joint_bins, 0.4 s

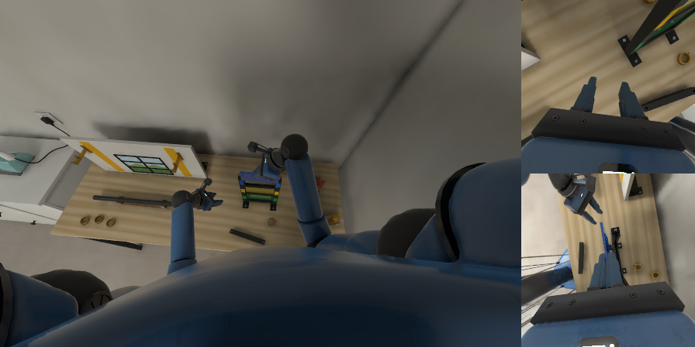R joints -12 2 129 26 -112 131, 425 -52 371, 18 45 -87, 96 -27 6, 3. L joints 4 -7 94 27 -72 116, 450 146 131, 29 -41 -87, -82 -57 0, 42. Torso joints 842. Base. Camera 94 -10 989, 47 -8 -88, -16 -99 0

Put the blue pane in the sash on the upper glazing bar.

126 129 124 129 127 128 0 128 128 128 128 128 128 114 128 128 128 128
